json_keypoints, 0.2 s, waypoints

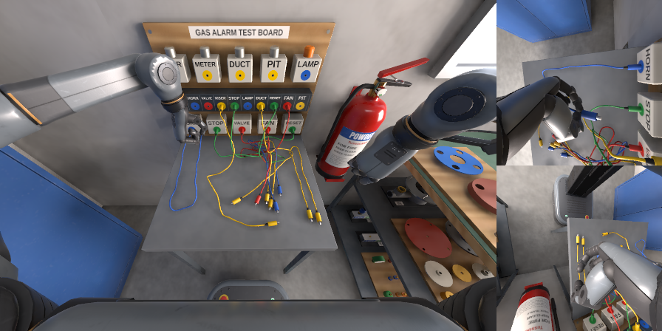R 407 -307 955, 63 -29 -72, -44 63 -64, 6, tips 17 30 108, 25 63 109, 6 44 75, -13 40 67. L 567 152 917, 35 -61 -71, 46 -55 70, 0, tips 14 -38 107, 24 -50 109, 6 -45 63, -14 -43 56. Base. Head 0 50. Camera 127 0 1280, 65 0 -76, 0 -100 0
{"right": {"points": [331.5, -271.8, 1041.1, 412.6, -315.3, 963.1, 401.0, -298.6, 946.1], "thumb": [17.2, 30.3, 107.7], "index": [25.4, 62.5, 109.2], "middle": [5.6, 44.0, 74.8], "ring": [-13.1, 40.0, 66.8]}, "left": {"points": [524.7, 225.0, 1002.5, 571.4, 146.7, 923.8, 562.1, 157.7, 909.9], "thumb": [14.5, -38.4, 106.6], "index": [24.2, -50.4, 108.9], "middle": [5.6, -45.0, 63.2], "ring": [-13.6, -43.1, 56.4]}, "base": [0.0, 0.0, 0.000], "head": [-0.001, 0.869]}

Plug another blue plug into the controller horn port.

{"right": {"points": [331.7, -271.8, 1041.2, 412.8, -315.4, 963.1, 401.2, -298.8, 946.2], "thumb": [17.2, 30.4, 107.8], "index": [25.4, 63.2, 108.6], "middle": [5.6, 43.8, 74.5], "ring": [-13.2, 40.0, 66.5]}, "left": {"points": [540.9, 246.4, 999.6, 603.2, 166.0, 935.2, 593.0, 173.1, 919.5], "thumb": [18.5, -46.9, 102.6], "index": [23.2, -41.3, 102.9], "middle": [5.6, -45.0, 64.2], "ring": [-13.5, -43.2, 56.5]}}
